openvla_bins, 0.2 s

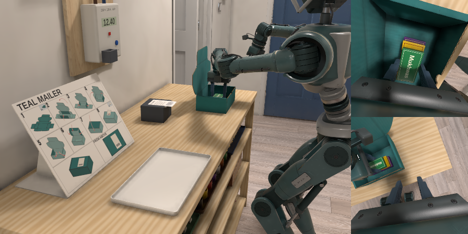R 377 -256 1824, -29 83 48, 50 -30 82, 40. L 219 -110 1788, 0 94 35, 94 11 -32, 49. Base. Camera 556, 0 -94 -34

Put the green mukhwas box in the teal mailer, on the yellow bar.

127 128 128 128 105 120 93 128 126 127 128 128 128 154 128 128 128
